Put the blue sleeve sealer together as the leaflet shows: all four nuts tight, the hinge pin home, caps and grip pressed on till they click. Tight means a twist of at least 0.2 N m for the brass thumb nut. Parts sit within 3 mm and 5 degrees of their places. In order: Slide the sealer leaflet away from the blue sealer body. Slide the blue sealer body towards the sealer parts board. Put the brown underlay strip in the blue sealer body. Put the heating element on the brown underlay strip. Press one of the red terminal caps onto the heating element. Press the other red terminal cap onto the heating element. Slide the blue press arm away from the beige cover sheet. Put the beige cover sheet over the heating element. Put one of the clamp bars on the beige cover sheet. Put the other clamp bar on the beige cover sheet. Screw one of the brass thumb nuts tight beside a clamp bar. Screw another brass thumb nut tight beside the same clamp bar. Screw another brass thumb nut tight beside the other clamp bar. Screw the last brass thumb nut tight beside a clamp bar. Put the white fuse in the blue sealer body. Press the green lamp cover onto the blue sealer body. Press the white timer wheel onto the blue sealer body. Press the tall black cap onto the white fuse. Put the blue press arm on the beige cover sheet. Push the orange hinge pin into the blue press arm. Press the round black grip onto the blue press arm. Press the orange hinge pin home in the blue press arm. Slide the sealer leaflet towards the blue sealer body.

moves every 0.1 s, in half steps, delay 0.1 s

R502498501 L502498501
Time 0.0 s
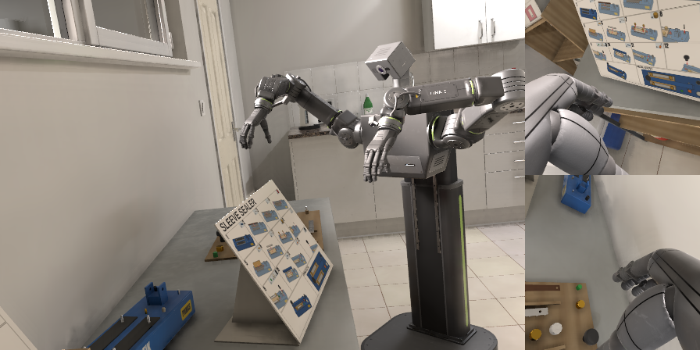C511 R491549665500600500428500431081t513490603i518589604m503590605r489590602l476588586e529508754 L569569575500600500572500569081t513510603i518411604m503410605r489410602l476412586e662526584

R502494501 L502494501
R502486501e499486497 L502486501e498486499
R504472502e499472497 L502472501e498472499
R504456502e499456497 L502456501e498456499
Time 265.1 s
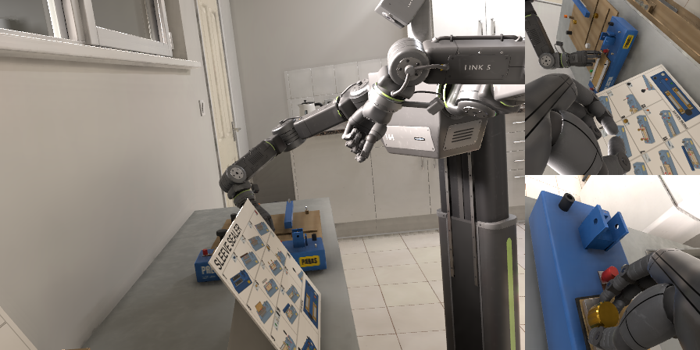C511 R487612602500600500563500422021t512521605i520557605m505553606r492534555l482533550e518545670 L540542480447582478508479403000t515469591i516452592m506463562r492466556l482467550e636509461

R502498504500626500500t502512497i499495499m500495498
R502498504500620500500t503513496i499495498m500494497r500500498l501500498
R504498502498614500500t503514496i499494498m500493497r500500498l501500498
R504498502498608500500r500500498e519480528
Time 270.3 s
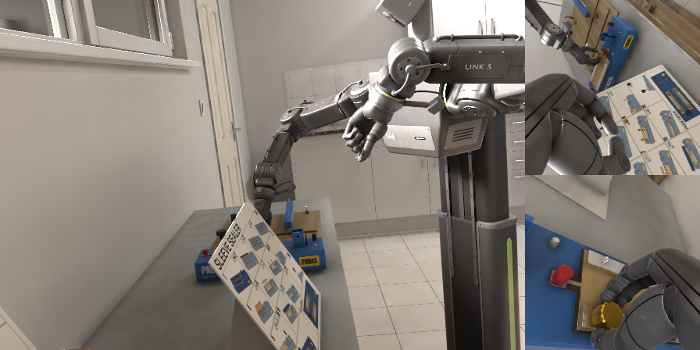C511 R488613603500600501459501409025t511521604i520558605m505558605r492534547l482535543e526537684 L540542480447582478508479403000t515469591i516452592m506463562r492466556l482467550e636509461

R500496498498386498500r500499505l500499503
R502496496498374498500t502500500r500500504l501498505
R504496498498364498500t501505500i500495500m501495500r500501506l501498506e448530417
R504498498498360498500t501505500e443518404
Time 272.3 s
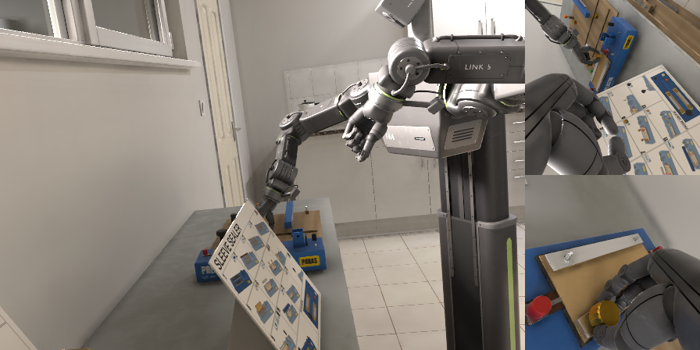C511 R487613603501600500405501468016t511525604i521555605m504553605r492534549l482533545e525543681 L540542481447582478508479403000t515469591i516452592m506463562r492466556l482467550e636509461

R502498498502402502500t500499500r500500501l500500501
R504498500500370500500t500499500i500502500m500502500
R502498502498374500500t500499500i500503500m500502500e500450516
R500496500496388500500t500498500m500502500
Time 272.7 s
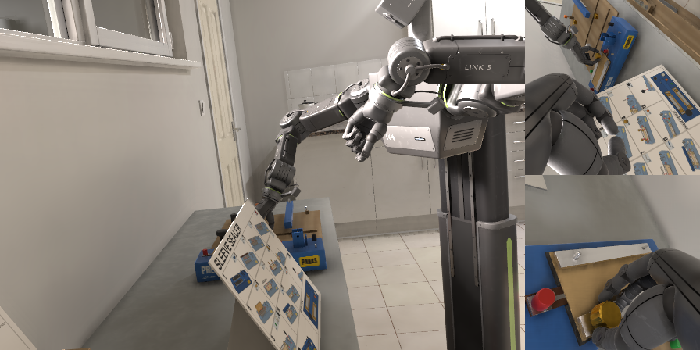C511 R488613603501600502421502439020t510523604i521556605m504555605r492534550l482533545e526539683 L540542481447582478508479403000t515469591i516452592m506463562r492466556l482467550e636510461

R498496500498402502500
R496496500498406502500m500500499
R498498500498404500500m500501500
R500498500498400498500t502499500m501501500r500500503l500500501
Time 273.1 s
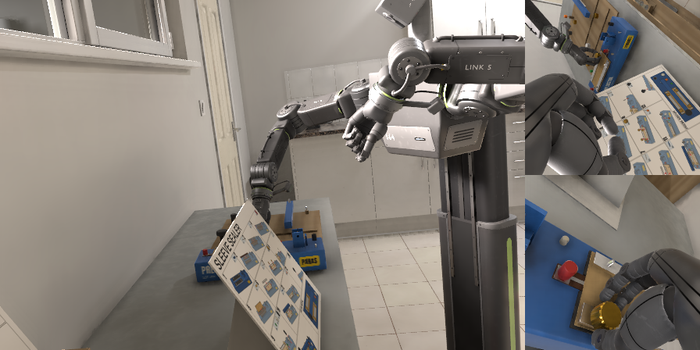C511 R487612603500600502472501404024t510521604i521558605m504557605r492534550l482533545e524533682 L540542480447582478508479403000t515469591i516452592m506463562r492466556l482467550e636510461

R504496498498386498500i499500500l500500503
R504496498498374498500t502503500i499498500m501498500r500500505l500500505e453524427
R504498498500364498500t501505500i499496500m501496500
R504498498500368498500m500496500
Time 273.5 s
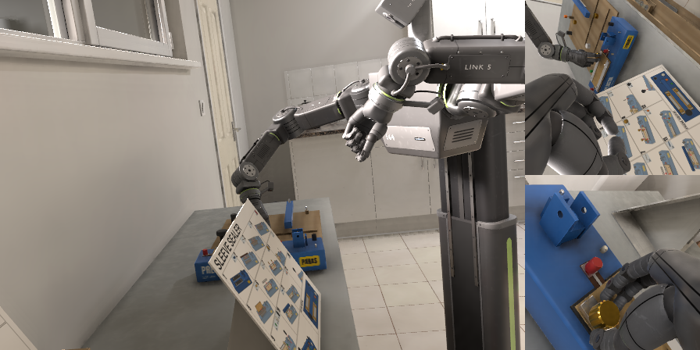C511 R487612603499600500536501407025t512521604i520558605m505558605r492533553l482533548e519537675 L540542481447582478508479403000t515469591i516452592m506463562r492466556l482467550e636509461

R504498500500406498500t501499500i500496500m500496500
R504496500502450500500t500502500i500499500m500499500
R502498502t500509498i499498499m500498499r500500499l500500499
Rt500515496i499496499m500496498r500500497l501500498
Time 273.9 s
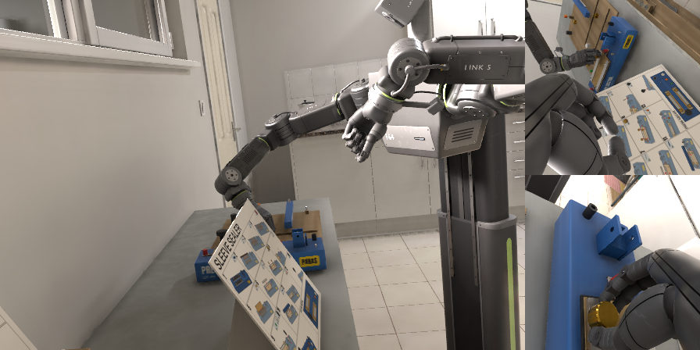C511 R487612602500600499583499444021t513521605i520555605m505554605r492534555l482533550e513539663 L540542480447582478508479403000t515469591i516452592m506463562r492466556l482467550e636509461

Rt499510497i500498499m500498499
R502498502500502500500t499511497i500497499m500497499l501500498
R502498500500512500500t500512497i499496499m500496498r500500498l501500498
R502498500500528500500t499510497i499497499r500500498
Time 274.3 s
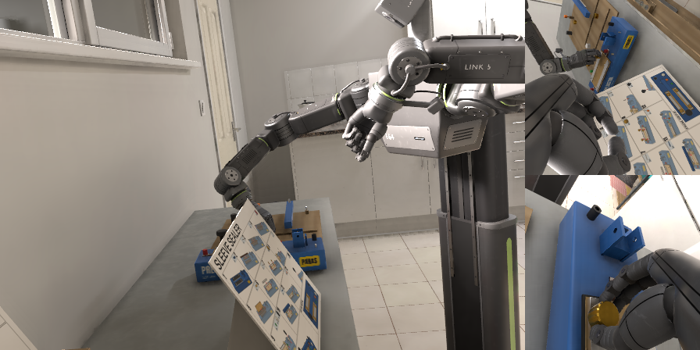C511 R487612603500600500584500445019t513523604i520555605m505554605r492533552l483533548e512539662 L540542481447582478508479403000t515469591i516452592m506463562r492466556l482467550e636509461

R502498500500560500500r500500498l500500498e517492538
R502498500500592500500m500496499r500500498l500500498
R502498500500616500500r500500498
R502498500500624500500t502511497i500496499l500500498
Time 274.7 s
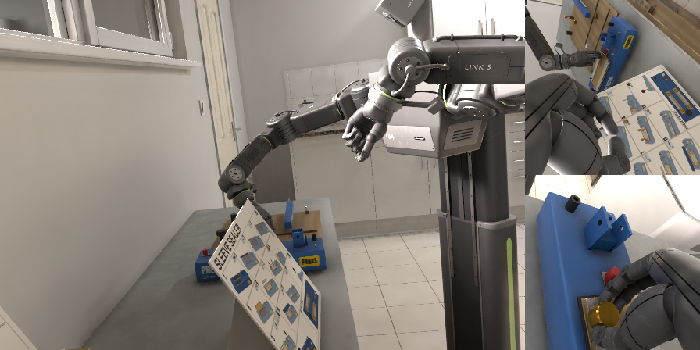C511 R487612603500600501564501423018t511524604i520555605m505553604r492533550l483533546e515538668 L540542481447582478508479403000t515469591i516452592m506463562r492466556l482467550e636509461

R504498502498618502500t504512497i500495499r499501498e535470558
R504498502498610502500t505513497i499495499m499496499l500501499
R504498502498602502500t506514496i499495499m499496498l500501499
R506498499498596500500i499493498m500495498r500501499e526502529
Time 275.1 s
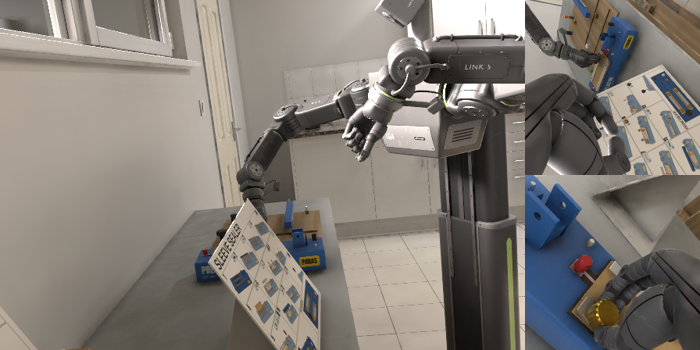C511 R487613603500600502498502400016t509525604i520555605m505553605r492534548l482533544e521533679 L540542481447582478508479403000t515469591i516452592m506463562r492466556l482467550e636509461

R506498497496594500500m500495498l500501499e529528525
R506498497498602500500r500501499
R504498498498614502500
R504496498498622504500
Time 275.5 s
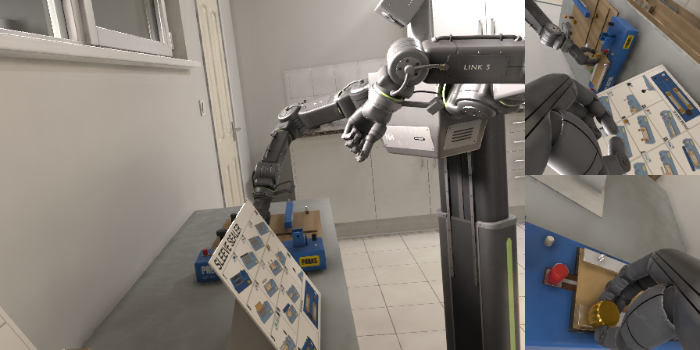C511 R487613603502600501444502417015t509525604i520554605m505553604r492535547l482535543e526536684 L540542481447582478508479403000t515469591i516452592m506463562r492466556l482467550e636509461

R502496496499620506500t506512497i499494499r500501500
R502496496498558504500t503505499i499498499m500498499
R502496496500476502500t500499500i500501500m500501500r500499500
R502498496502406500500r500499500
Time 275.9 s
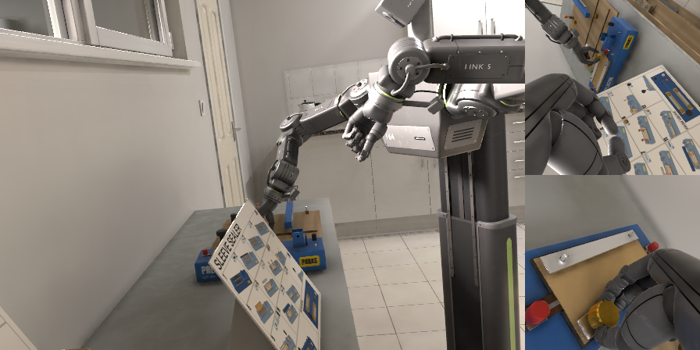C511 R487612603501600500405500468016t509525604i520554605m505553604r492536547l482535543e526543681 L540542481447582478508479403000t515469591i516452592m506463562r492466556l482467550e636509461

R504498498502376500500t501499500i500502500m500502500
R502498500498380500500t501499500i500503500m500502500e488452503
R500496500496392500500
R494496503496402502500i500501500
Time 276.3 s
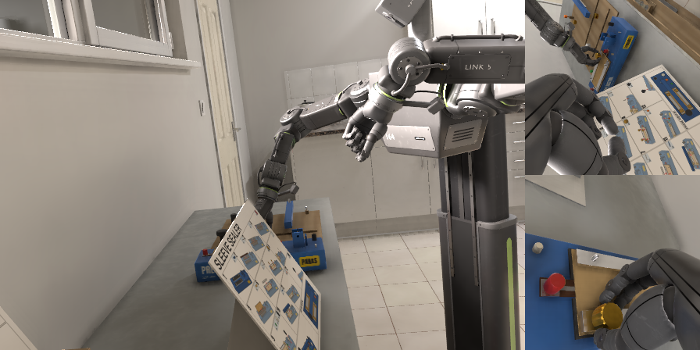C511 R488613602502600502442502419022t509522604i520556605m505556605r492535547l482535543e526537684 L540542481447582478508479403000t515469591i516452592m506463562r492466556l482467550e636509461

R496496502498400502500i500499500
R500498500498392500500
R504498498498382498500t501499500m500502500r500500502l500500501
R504498498498374498500t503501501i500501501m500500501r500499508l500498507
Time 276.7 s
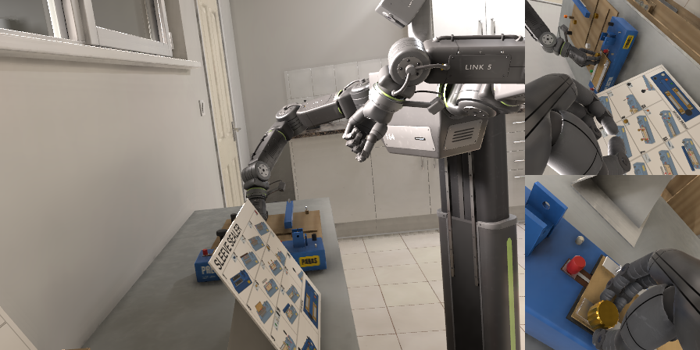C511 R487612603499600501498501400022t509522604i520557605m505556605r492535547l482535543e522535680 L540542480447582478508479403000t515469591i516452592m506463562r492466556l482467550e636509461

R504496498500370498500t503504501i500497501m500496501r500499508e450526415
R504498498500370498500i500496500l501499506
R504496500502430498500t501505500i500494500m500495500e470502445
R504498502502514498500t501506498i499498499m500499499l501500500
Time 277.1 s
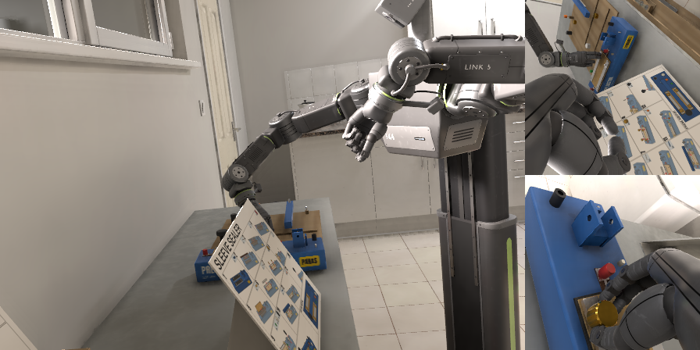C511 R487612602499600499567500426020t512523605i520556606m505554606r492534555l482533549e515539668 L540542481447582478508479403000t515469591i516452592m506463562r492466556l482467550e636509461

R504498504502588500500t500512496i499496498m500497498r500500498l500500498
R504500504500620500500t501514496i499495498m500497498e541476576
R504498504500626500500t502515495i499494498m500496498r500500497l500500498
R504498502500622500500t505515496l501500498
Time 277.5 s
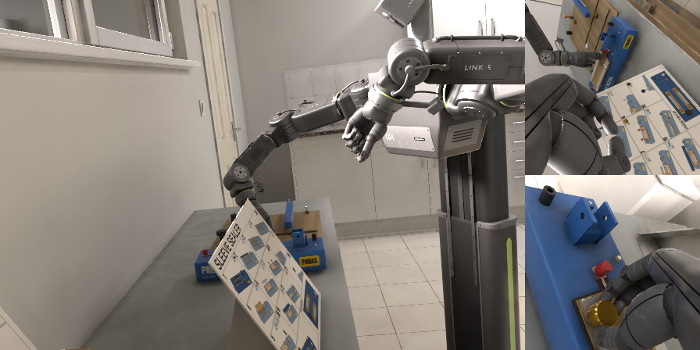C511 R487612602499600501544501410016t510524604i520554605m505552605r492534554l482533549e518537673 L540542481447582478508479403000t515469591i516452592m506463562r492466556l482467550e636510461

R504498502500616500500t505515496i499493499m500494498r500500498
R506498499498604500500i499492498r500500498l501500498
R508498497496596500500r500500498l500500498e525510525
R508498497498598500500e526534519
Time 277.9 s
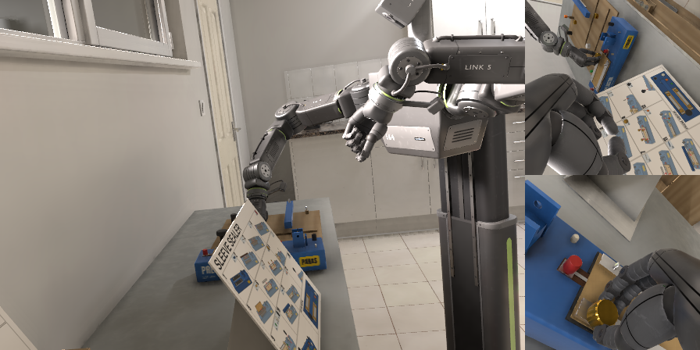C511 R487613603500600502476502403015t510525604i520554605m505552605r492533551l483533547e523533682 L540542480447582478508479403000t515469591i516452592m506463562r492466556l482467550e636510461

R506498499498612500500t507516495i499494498r500500498l500500498e521550506
R504498498498626502500
R504496498498632504500
R504496496499586506500t504508498i499496499m500497498
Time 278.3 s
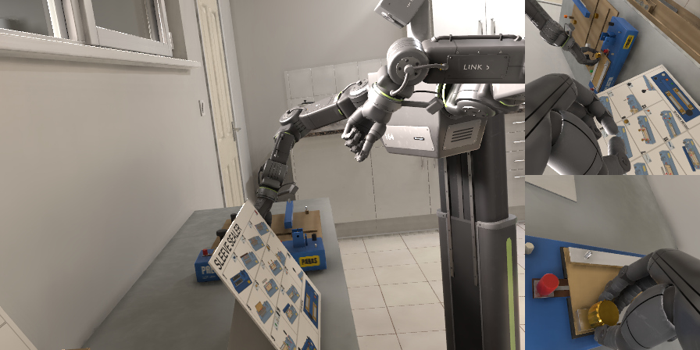C511 R487613603502600501423502436015t509525604i520554605m505552605r492533549l482533544e527539684 L540542481447582478508479403000t515469591i516452592m506463562r492466556l482467550e636509461

R502496496498502504500t499500500i500499500m500499500r500500501l500500501
R502498496500424502500t499499500i500501500m500501500
R504498498500384500500t500499500i500502500m500502500
R504498500500378500500t500499500i500503500m500502500e491450507
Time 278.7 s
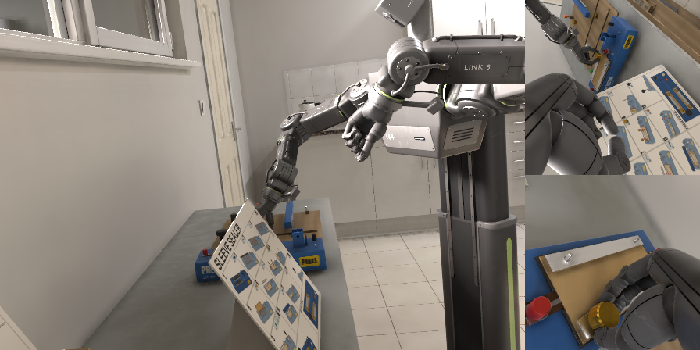C511 R487613603501600500413501451018t508523605i520555605m505553605r492533549l482533545e527541683 L540542481447582478508479403000t515469591i516452592m506463562r492466556l482467550e636509461

R500496500498388500500t500498500i500503500m500502500
R496496500498400502500t500497500i500503500m500503500
R498496500498402500500i500501500
R500496500498394500500
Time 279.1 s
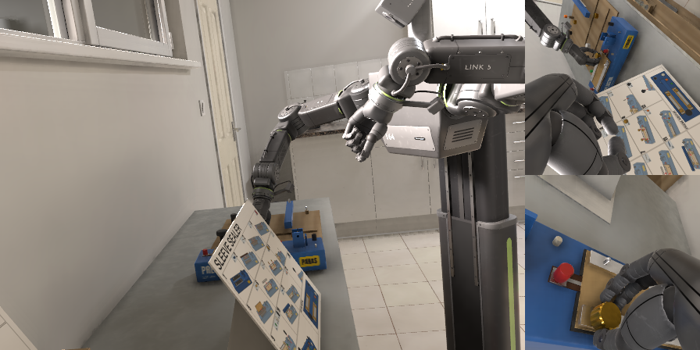C511 R487613603500600502464502407024t508521605i520558605m505557605r492533550l482533545e525534683 L540542480447582478508479403000t515469591i516452592m506463562r492466556l482467550e636509461

R504496498498384498500t502499500r500500502l500500501
R504496496496376498500t503499500r500500503l500499502
R506498497498370498500t504507500i500495500m501495500r499501505l500500505
R506498497500368498500t503506500e449522407
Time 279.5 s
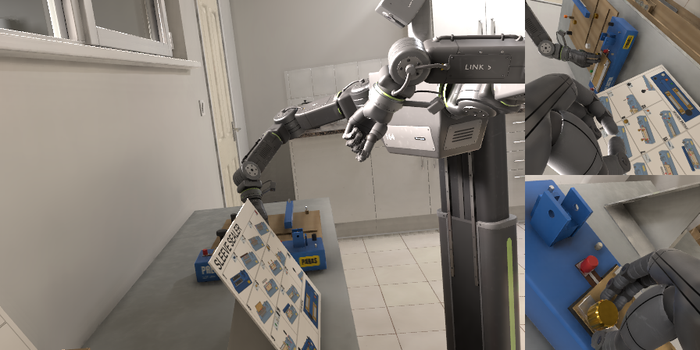C511 R487612603499600501528501404026t510520604i520558605m505559605r492533551l482533546e520537676 L540542481447582478508479403000t515469591i516452592m506463562r492466556l482467550e636509461

R506498499502386498500i500495500e454508413
R506498499502428498500i499499500m500500499r500500501
R504498502t500508498i499497499m499498499r500500499l500500499
Rt500513496i499494498m499496498r500500497l501500498
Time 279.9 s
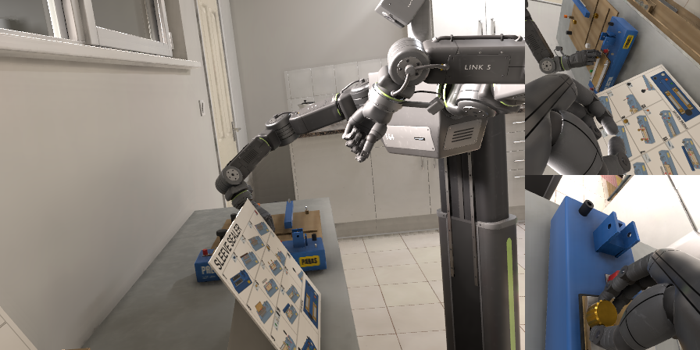C511 R487612602500600499582500442019t513523605i520555606m506554605r491534555l482533550e513540663 L540542480447582478508479403000t515469591i516452592m506463562r492466556l482467550e636509461

Rt500512496i500495498
R504498502t500512496l501500498
R504498500500504500500t501514496i499493498m500496499r500500498l501500498
R504498500500516500500r500500498
